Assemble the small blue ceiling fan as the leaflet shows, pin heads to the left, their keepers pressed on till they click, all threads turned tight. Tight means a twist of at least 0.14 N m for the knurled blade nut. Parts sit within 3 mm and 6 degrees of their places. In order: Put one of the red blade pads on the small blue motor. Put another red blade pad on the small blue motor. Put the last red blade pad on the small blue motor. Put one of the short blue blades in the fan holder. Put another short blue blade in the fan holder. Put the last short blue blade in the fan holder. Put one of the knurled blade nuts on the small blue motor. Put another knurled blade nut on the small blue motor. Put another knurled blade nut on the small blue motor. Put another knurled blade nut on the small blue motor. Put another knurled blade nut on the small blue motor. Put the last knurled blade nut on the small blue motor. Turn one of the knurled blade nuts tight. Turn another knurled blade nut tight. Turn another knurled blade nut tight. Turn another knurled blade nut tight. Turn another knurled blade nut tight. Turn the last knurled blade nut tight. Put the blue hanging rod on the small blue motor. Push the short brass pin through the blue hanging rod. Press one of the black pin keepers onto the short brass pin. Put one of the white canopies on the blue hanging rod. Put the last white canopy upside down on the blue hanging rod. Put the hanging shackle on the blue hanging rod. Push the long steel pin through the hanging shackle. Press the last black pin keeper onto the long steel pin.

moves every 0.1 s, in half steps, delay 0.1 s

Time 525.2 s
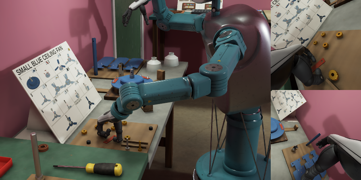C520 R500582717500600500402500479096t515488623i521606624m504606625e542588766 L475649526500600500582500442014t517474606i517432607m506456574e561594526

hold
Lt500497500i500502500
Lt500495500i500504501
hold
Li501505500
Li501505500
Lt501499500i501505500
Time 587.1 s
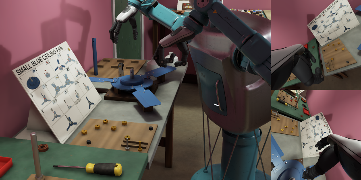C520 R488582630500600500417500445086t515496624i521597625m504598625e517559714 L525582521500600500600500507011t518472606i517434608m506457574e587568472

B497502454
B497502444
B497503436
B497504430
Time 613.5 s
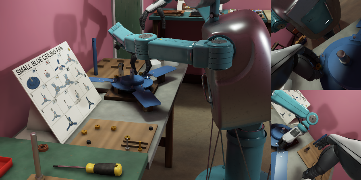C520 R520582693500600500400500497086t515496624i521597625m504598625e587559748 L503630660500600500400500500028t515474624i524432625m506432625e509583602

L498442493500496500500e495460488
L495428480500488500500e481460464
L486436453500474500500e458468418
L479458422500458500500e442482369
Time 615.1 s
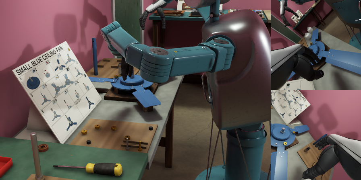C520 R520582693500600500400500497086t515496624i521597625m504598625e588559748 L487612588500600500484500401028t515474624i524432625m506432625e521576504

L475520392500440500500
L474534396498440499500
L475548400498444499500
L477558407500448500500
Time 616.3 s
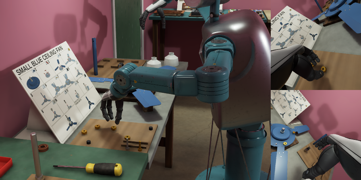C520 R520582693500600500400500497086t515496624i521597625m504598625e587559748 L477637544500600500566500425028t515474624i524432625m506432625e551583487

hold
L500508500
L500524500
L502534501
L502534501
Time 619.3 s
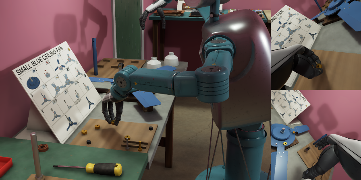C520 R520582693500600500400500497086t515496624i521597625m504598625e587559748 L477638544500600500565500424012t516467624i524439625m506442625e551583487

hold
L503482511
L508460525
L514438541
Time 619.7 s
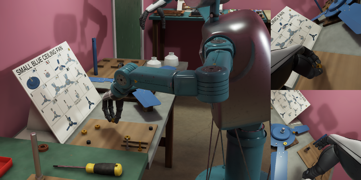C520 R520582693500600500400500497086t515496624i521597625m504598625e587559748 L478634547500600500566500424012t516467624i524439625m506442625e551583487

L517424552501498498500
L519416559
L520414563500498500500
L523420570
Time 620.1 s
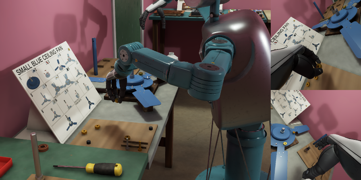C520 R520582693500600500400500497086t515496624i521597625m504598625e587559748 L482617559500600500567500425012t516467624i524439625m506442625e545581489

L525428577500498500500e446476523
L529444586e440470530
L533462596500498500500e433468540
L533482602501496498500e429468549
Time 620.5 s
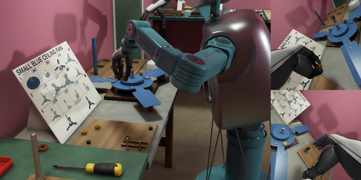C520 R521582693500600500400500497086t515496624i521597625m504598625e587559748 L488604577500600499568500426012t516467624i524439625m506442625e532575495

L534492604e426472561
L536498605502498501500e428470570
L536500607502498501500
L536500607502496501500
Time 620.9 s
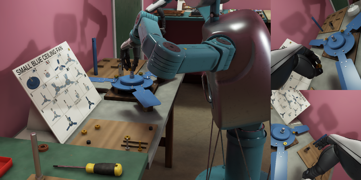C520 R520582693500600500400500497086t515496624i521597625m504598625e588559748 L495603600500600500569500428012t516467624i524439625m506442625e516568510

L536502605
L536506605500498500500e446468603
L535512602501496498500e455472614
L533524600e464484612
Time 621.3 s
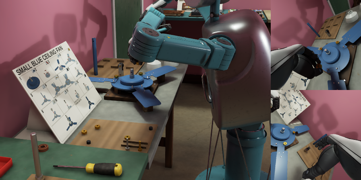C520 R520582693500600500400500497086t515496624i521597625m504598625e587559748 L502605622500600499571499430012t516467624i524439625m506442625e504562533

L533538596502498501500e471500610
L530552591502498501500e479508608
L527564586e485522604
L525564577502498501500
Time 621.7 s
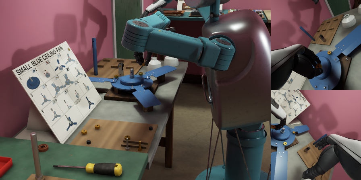C520 R520582693500600500400500497086t515496624i521597625m504598625e587559748 L508615642500600500572499431012t516467624i524439625m506442625e499563556

L522560566
L513550543t499488496i499507498m500505498
L507538519
L503520505
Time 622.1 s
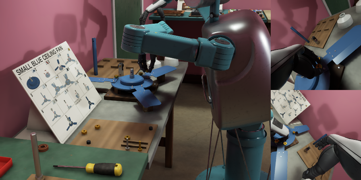C520 R520582693500600500400500497086t515496624i521597625m504598625e587559748 L512627652500600500573500432011t515467624i524440625m506441625e498570569

L500508500500500500500
hold
hold
L500506500
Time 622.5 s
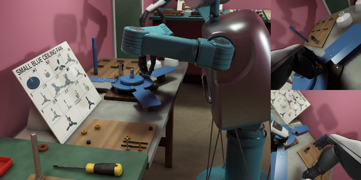C520 R520582693500600500400500497086t515496624i521597625m504598625e587559748 L512627652500600500573500432011t515467624i524440625m506441625e498570569

L500512500
L500512500
L498510499
L500508500
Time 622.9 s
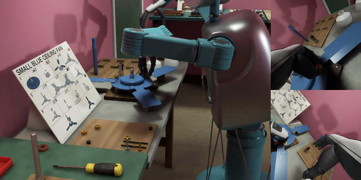C520 R520582693500600500400500497086t515496624i521597625m504598625e587559748 L512629652500600500573500431011t515467624i524440625m506441625e498572569

L500508500500502500500
L500504500500514500500t501488496i498506498
L500502500500534500500e497498472
L500500500500566500500
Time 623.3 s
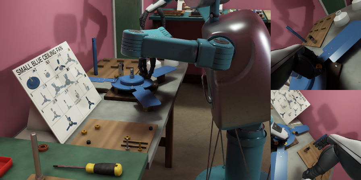C520 R520582693500600500400500497086t515496624i521597625m504598625e587559748 L511630652500600500564500423011t515467624i524440625m506441625e497572566

L500502500498592499500e498496446
L500502500500594500500
L498500499502586501500
L498500499501582498500
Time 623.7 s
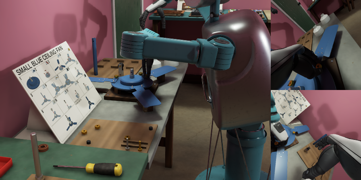C520 R520582693500600500400500497086t515496624i521597625m504598625e588559748 L511630652500600500505500400011t516467624i524439625m506441625e497573558

L499500502500584500500e495550509
L499500502500584500500
L500500500500590500500
L500500500500602500500
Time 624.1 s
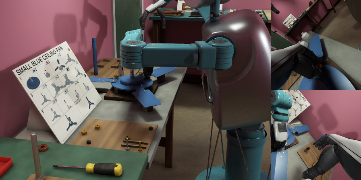C520 R520582693500600500400500497086t515496624i521597625m504598625e588559748 L511630652500600500445500416011t516467624i524439625m506442625e496583563

L500500500500612500500
L499500502499614502500
L499500502501614502500e529486609
L500500500499614502500e539462610
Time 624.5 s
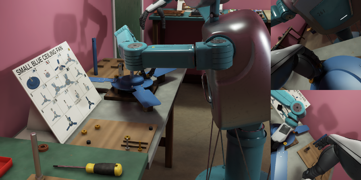C520 R520582693500600500400500497086t515496624i521597625m504598625e587559748 L511630653501600501400501494011t516467624i524439625m506442625e500587584

L500500500499592502500
L500500500499548502500
L500500500499514502500
hold
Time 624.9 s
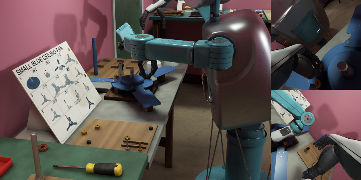C520 R520582693500600500400500497086t515496624i521597625m504598625e587559748 L511630653501600500403501526011t516467624i524439625m506442625e505583595

hold
L498500499499500502500t499494499i499504499m500503499
Lt500499500i500501500m500501500
Lt500501500i500499500m500499500
Lt500501500i500499500m500498500
Lt500502500i500498500m500498500
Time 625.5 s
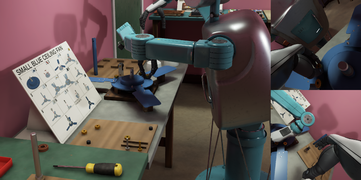C520 R520582693500600500400500497086t515496624i521597625m504598625e588559748 L511630653500600500403500526015t516469624i524437626m506440626e505583595

Lt500503500i500497500m500497500
Lt500506500i500494500m500491500
Lt499504500i500496500
Lt499503500m500495500
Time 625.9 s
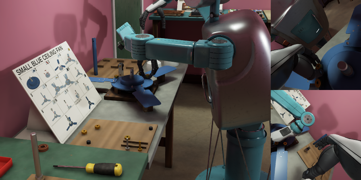C520 R520582693500600500400500497086t515496624i521597625m504598625e588559748 L511630653500600500403500526026t516473624i524432626m506433626e505583595

hold
L501490498e499488498
L499472496500498500500e496478493
L491456479500486500500e484476467
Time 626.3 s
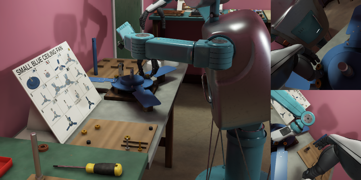C520 R520582693500600500400500497086t515496624i521597625m504598625e587559748 L511628652500600500403500525028t515474624i524432626m506431626e505581595

L476452450500464500500e465478420
L462452424500448500500e459478383
L457454412501440498500e465480367
L456458410501436498500e477482361
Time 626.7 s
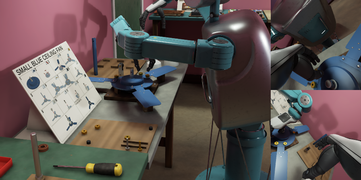C520 R520582693500600500400500497086t515496624i521597625m504598625e588559748 L504618638499600500400499491028t515474624i524432626m506431626e498576573

L456468410501436498500e491488363
L454478407501436498500e504494367
L456486408500436500500e515496372
L456494408498436499500e527500377
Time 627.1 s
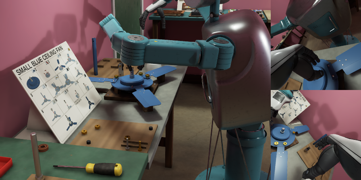C520 R521582693500600500400500497086t515496624i521597625m504598625e588559748 L495612618499600500416500446028t515474624i524432626m506431626e498574543

L454500409499436498500e534504387
L454500409500436500500e546500390
L456500408500436500500
L456500408500438500500
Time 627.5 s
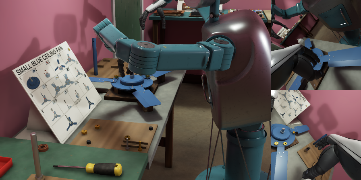C520 R520582693500600500400500497086t515496624i521597625m504598625e588559748 L486612598500600500451500413028t515474624i524432626m506431626e508574520

L456500408500438500500
L456504408500436500500
L454508409500436500500
L456520410500436500500e558506445
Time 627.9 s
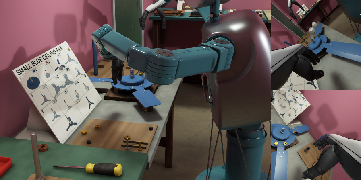C520 R520582693500600500400500497086t515496624i521597625m504598625e588559748 L476613579500600500496500400028t515474624i524432626m506431626e521577504

L456534410498436499500
L457548412500440500500
L460560417500442500500
L463566422499446502500
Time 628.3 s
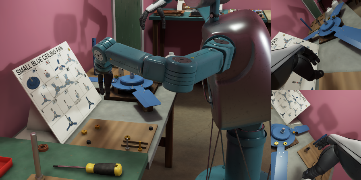C520 R520582693500600500400500497086t515496624i521597625m504598625e587559748 L467623560501600501540500409028t515474624i524432626m506431626e532580495

L467564429498452501500
L473556445498462499500
L484546467500476500500
L491532485499488502500
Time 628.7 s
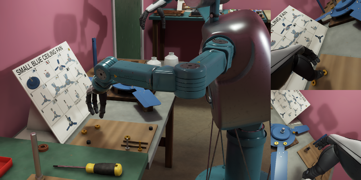C520 R520582693500600500400500497086t515496624i521597625m504598625e587559748 L462635548501600500564500423028t515474624i524432626m506431626e537583492

L497514495
hold
hold
hold
L500518500
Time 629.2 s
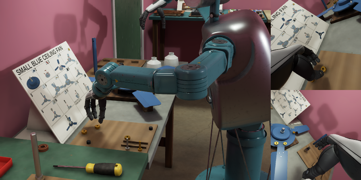C520 R520582693500600500400500497086t515496624i521597625m504598625e587559748 L462637547500600500566500425028t515474624i524432626m506431626e538583492

L500534500
L500538500
L499530502
L499518502
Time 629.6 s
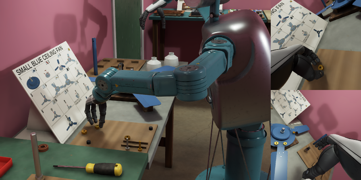C520 R520582693500600500400500497086t515496624i521597625m504598625e587559748 L462644547500600500566500425028t515474624i524432626m506431626e537584492

L500506500
hold
hold
Lt500495500i500506500m500506500
hold
